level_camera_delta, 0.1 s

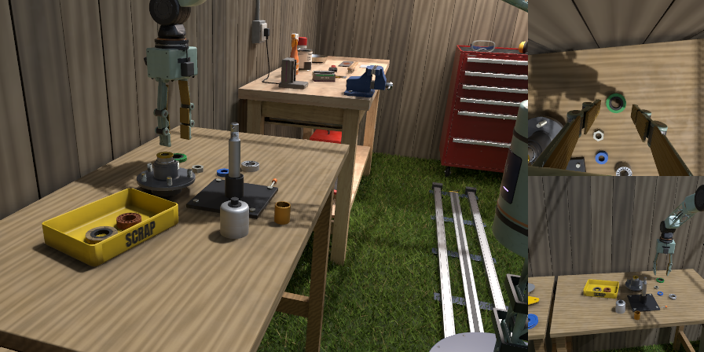R -241 384 1305, 0 100 -2, 50 1 87, 76. Base. Camera 460, 1 36 93, 100 -3 0

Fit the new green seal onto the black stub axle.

R499505499502498501500 B500500500
